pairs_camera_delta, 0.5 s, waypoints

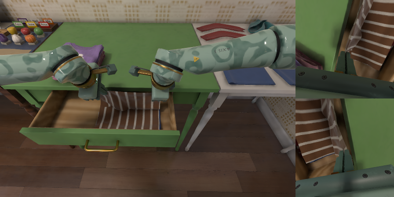R 28 -23 527, -11 27 96, 2 -96 27, 2. L -169 -28 528, 12 26 96, 2 97 -26, 2. Base. Head 0 50. Camera 1197, 0 -64 -77

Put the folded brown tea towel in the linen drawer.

R: position x=+1 y=+54 z=-3 rotation rx=-6.4 ry=+0.0 rz=+0.0 grip=-2 | L: position x=+0 y=+54 z=-3 rotation rx=-6.1 ry=+0.0 rz=-0.1 grip=-2 | base forward=+0 left=+0 turn_left=+0.0
